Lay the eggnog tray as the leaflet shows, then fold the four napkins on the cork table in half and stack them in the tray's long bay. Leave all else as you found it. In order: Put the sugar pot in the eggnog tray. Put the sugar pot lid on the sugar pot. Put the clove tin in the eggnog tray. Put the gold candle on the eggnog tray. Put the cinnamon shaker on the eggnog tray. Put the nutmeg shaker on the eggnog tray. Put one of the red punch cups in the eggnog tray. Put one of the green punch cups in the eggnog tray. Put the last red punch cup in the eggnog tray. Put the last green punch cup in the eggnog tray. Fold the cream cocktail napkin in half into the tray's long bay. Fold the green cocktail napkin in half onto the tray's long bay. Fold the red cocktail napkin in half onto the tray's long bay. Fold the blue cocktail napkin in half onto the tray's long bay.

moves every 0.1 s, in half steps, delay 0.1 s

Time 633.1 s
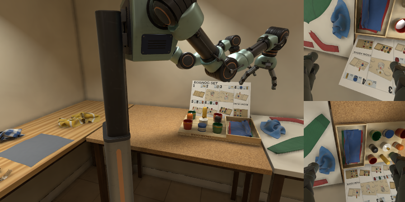C516 R633542474492597525406485531126t500425645i512574647m488574647e569516432 L643543538537593507412532534126t500575645i512426646m488426646e548514517

hold
hold
hold
hold
hold
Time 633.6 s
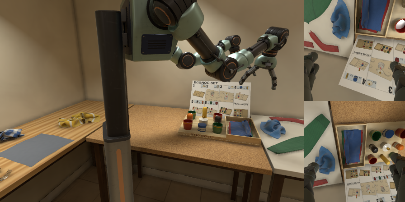C516 R633543475492597525406485531126t500425645i512574647m488574647e569516432 L643543538537593507412532534126t500575645i512426646m488426646e548514517

hold
hold
hold
hold
hold
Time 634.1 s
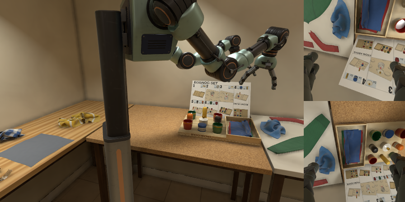C516 R633542475492597525406485531126t500425645i512574647m488574647e569516432 L643543538537593507412532534126t500575645i512426646m488426646e548514517

done
